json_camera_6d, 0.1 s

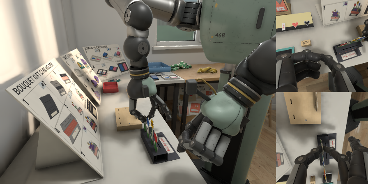R 24 88 533, 12 92 38, 96 -20 19, 0, tips 0 -6 145, 23 78 145, 0 8 146, -23 77 145. L 102 121 349, -57 75 34, 10 -35 93, 0, tips 0 0 145, 23 -11 108, 0 -12 108, -23 -11 108. Base. Camera 355, -1 -94 -35
{"right": {"position": [0.024, 0.088, 0.533], "rotation": [-0.251, -0.338, 0.907, 0.961, -0.202, 0.191], "gripper": 0.000, "thumb": [0.000, -0.006, 0.145], "index": [0.023, 0.078, 0.145], "middle": [0.000, 0.008, 0.146], "ring": [-0.023, 0.077, 0.145]}, "left": {"position": [0.102, 0.121, 0.349], "rotation": [-0.814, -0.567, -0.126, 0.098, -0.347, 0.933], "gripper": 0.000, "thumb": [0.000, 0.000, 0.145], "index": [0.023, -0.011, 0.108], "middle": [0.000, -0.012, 0.108], "ring": [-0.023, -0.011, 0.108]}, "base": [0.000, 0.000, 0.000]}

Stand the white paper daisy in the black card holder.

{"right": {"position": [0.024, 0.093, 0.535], "rotation": [-0.251, -0.338, 0.907, 0.961, -0.202, 0.191], "gripper": 0.000, "thumb": [0.000, 0.003, 0.141], "index": [0.023, 0.078, 0.145], "middle": [0.000, -0.006, 0.139], "ring": [-0.023, 0.078, 0.145]}, "left": {"position": [0.102, 0.121, 0.349], "rotation": [-0.814, -0.568, -0.126, 0.098, -0.347, 0.933], "gripper": 0.000, "thumb": [0.000, 0.000, 0.145], "index": [0.023, -0.011, 0.109], "middle": [0.000, -0.011, 0.108], "ring": [-0.023, -0.011, 0.109]}, "base": [0.000, 0.000, 0.000]}
